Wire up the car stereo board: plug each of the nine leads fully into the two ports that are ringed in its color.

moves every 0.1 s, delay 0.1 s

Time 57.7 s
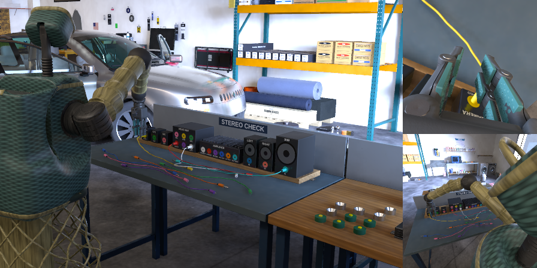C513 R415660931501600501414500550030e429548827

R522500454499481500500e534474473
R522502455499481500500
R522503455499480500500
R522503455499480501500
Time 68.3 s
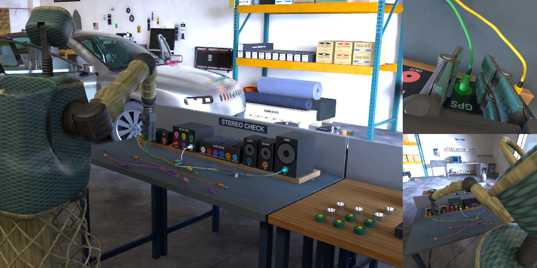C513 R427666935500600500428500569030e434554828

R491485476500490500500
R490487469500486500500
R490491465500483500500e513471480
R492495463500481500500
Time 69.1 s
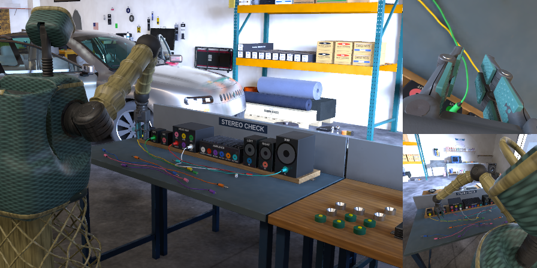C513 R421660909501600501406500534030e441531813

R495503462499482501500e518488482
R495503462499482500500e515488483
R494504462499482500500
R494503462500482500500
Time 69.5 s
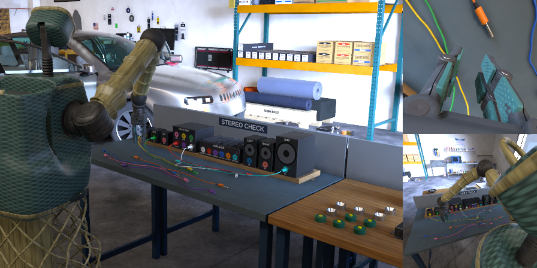C513 R418661892500600501400500507030e448525805

R495503462500481500500
R495503462499481500500
R495503463499482500500e513493485
R494504462499482500500
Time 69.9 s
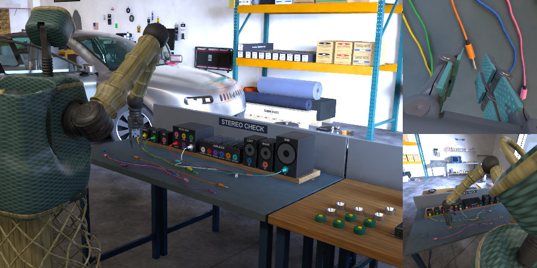C513 R416662875500600501402501478030e452519798

R494505462499482501500
R494505462500482501500
R495505462500482500500
R495507463499482500500e507496490
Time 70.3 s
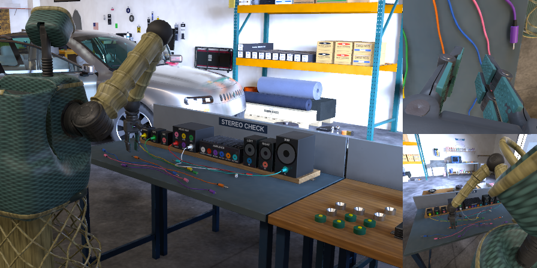C513 R413664858500600501412500452030e456516792

R494509464499482500500e508498492
R495511466499483500500e504499496
R496512470500485500500e501499499
R497511479500489500500
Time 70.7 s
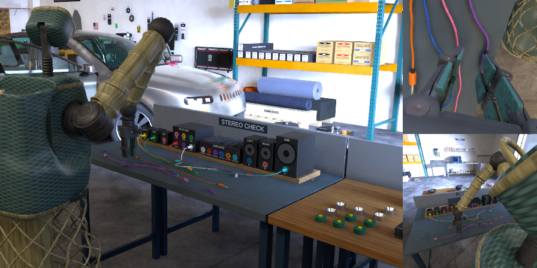C513 R411668842500600501428500430030e458514788

R498509489499493500500
R499505496
R500501499500499500500
hold
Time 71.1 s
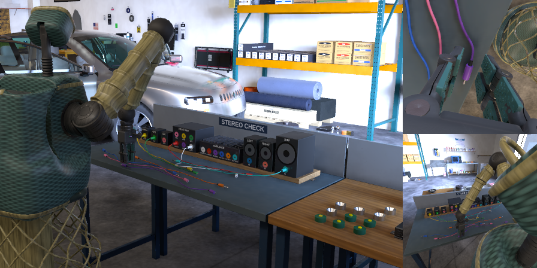C513 R410672836500600500437500422030e458515789

hold
R499503500500500500491
R499507500
R499512499499500500500
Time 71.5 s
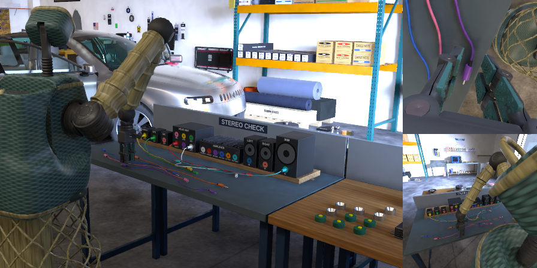C513 R410673836500600501437500422030e457515789

R499515499499500499500
R499514499
R499509500
R500504500
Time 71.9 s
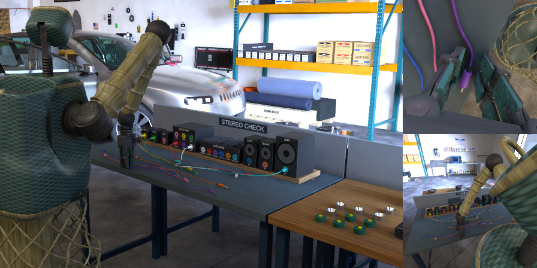C513 R410678836500600500438500422021e454517795

hold
R500501500500500500479
hold
R500500500
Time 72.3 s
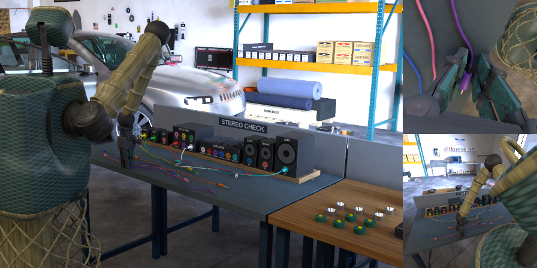C513 R410679836500600500437500422012e453517795

hold
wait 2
R502497501
R504493504500501500500
R508486507500506500500
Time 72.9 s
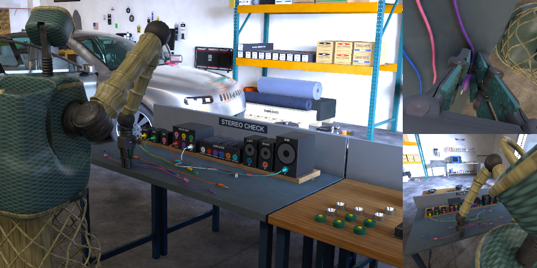C513 R410679836500600500438500422011e454517795

R512481511500512500500e515495483
R516480514500516500500
R519481515500518500500
R520483517500518500500
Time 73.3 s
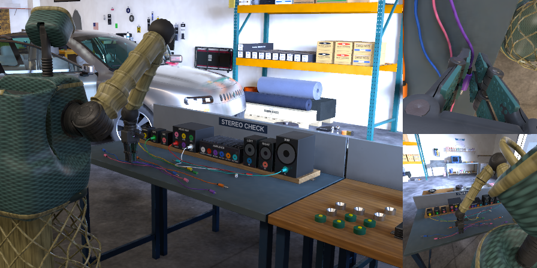C513 R415672840500600500426500433011e459515788

R521485519500518500500
R522488520500518500500
R523491520500518500500e507502496
R523494520500518499500e506503499
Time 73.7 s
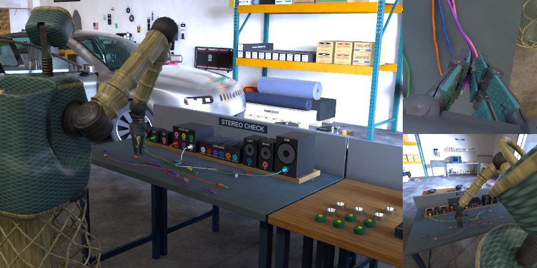C513 R425665849500600500410500456011e463514784

R524496520500517499500e503503501
R524496520500517500500e501503502
R524496521500518500500e502503502
R524496521500518499500e501504504
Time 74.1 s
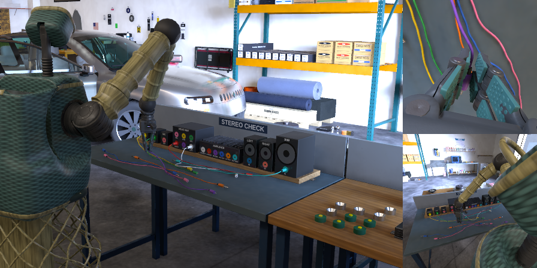C513 R435663857499600499402499481011e465515783

R524497521501518499500
R523497521501518499500
R523496520500518500500
R524497520500518500500
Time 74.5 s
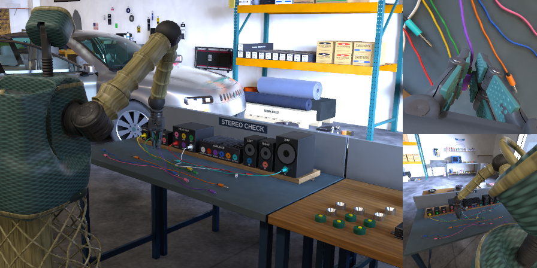C513 R446661867500600500400500509011e466517785

R525497521500518500500
R525497521500517499500e501507507
R524498520501517499500e501508508
R523502520501518499500e499510510
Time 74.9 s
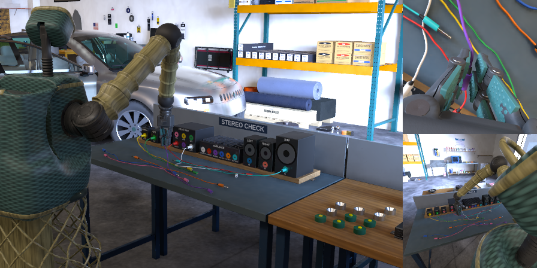C513 R457660876499600499407500536011e466521788

R522507520500518499500e498512513
R518514516500517500500e497514515
R512519511501515500500e496513515
R506516506501511499500e496509511
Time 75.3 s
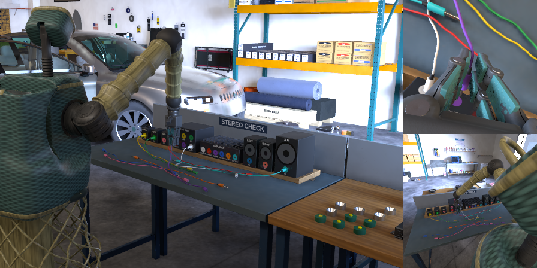C513 R467663884499600499420500559011e466526794

R502510502500507499500
R500505500
hold
hold
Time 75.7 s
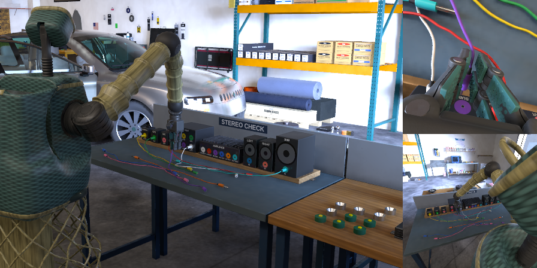C513 R468668886500600500427500569011e465529798

hold
R500499501
R500498504
R500498505
R501498505
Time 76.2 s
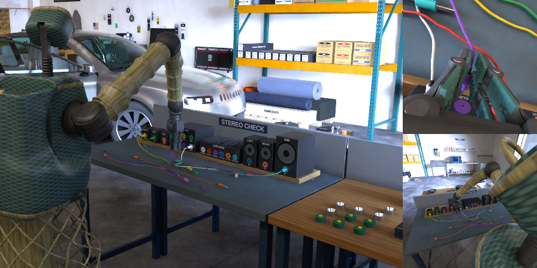C513 R468668886500600500427500568011e465529798

R501498505
R501498505
R501498505501500500500
R501499505
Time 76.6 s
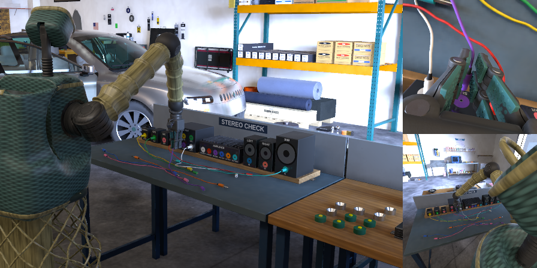C513 R469667888500600500427500568011e465530799

R501499505
R502500504
R503500504
R504499504
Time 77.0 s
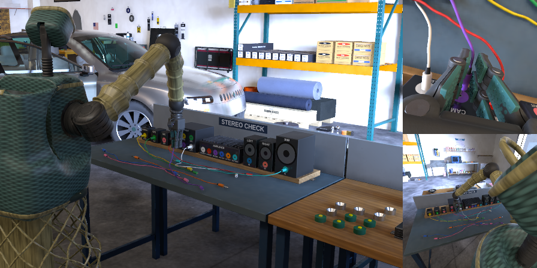C513 R470667891500600500427500568011e465531799

R504499504
R503500504
R503500504
R504500504
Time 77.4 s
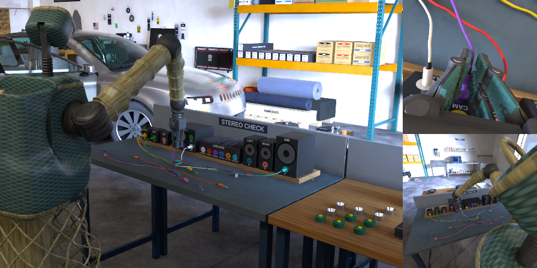C513 R471667892500600500427500568011e465533800

R504500504
R505500505
R505500506
R505500506
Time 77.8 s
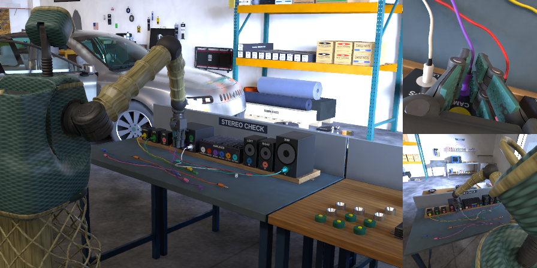C513 R472667893500600500427500568011e466534800

R506500507
R507500508
R509500510
R510500511
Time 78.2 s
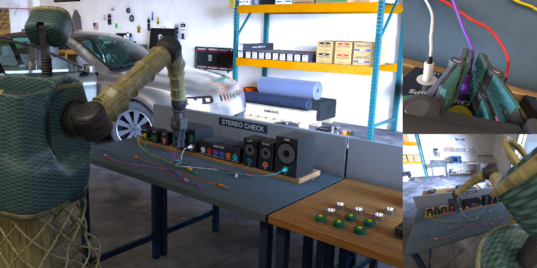C513 R473667894499600499427500568011e466535801

R501502502500500500500
R501501502501500499500
hold
hold
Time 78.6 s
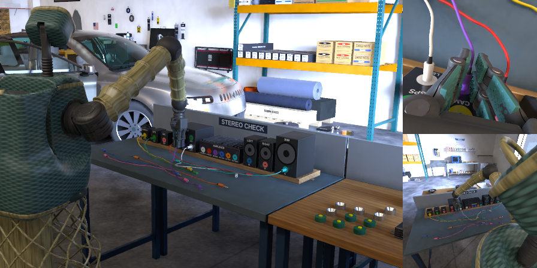C513 R473667894500600499427500568011e465534801

hold
hold
R501500502501500500500
R500500501
R499500499
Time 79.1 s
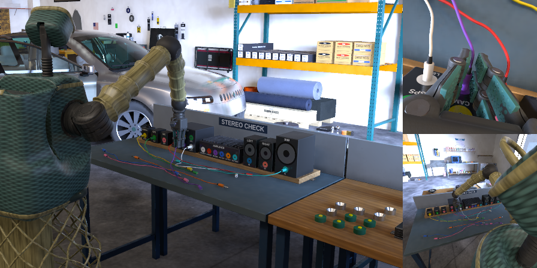C513 R473667894500600499427500568011e465534801

R498500499
hold
hold
R500499500500500500500
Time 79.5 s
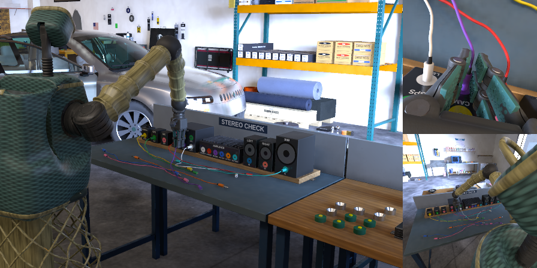C513 R473667893500600500427500568011e465533801

hold
hold
hold
R499500500500500500518
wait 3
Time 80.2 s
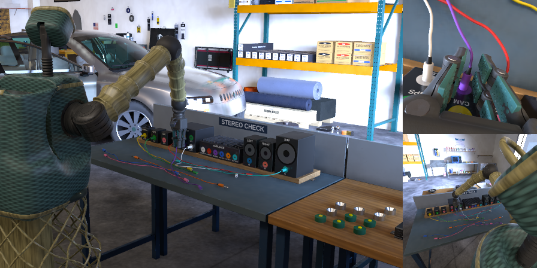C513 R472667894500600500427500568030e465534801

R500498498
R500495494
R501491488500501500500
R505486480500505500500
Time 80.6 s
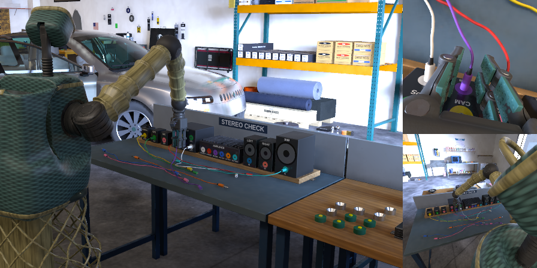C513 R473666892500600500427500568029e465532800

R512484471500509500500
R521487463500512500500
R528492460500515500500e510481473
R533497459500516500500e512485474
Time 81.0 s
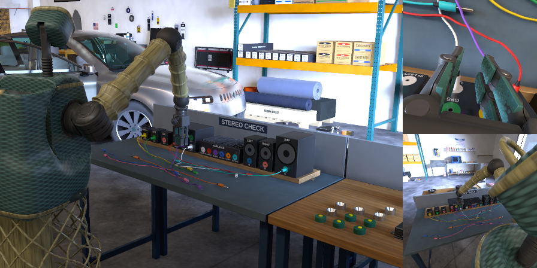C513 R478660880500600501436499577029e467523791

R535500460499516500500e512489476
R535502461499516500500e511492478
R536503462499517499500e511493479
R536504462499517499500
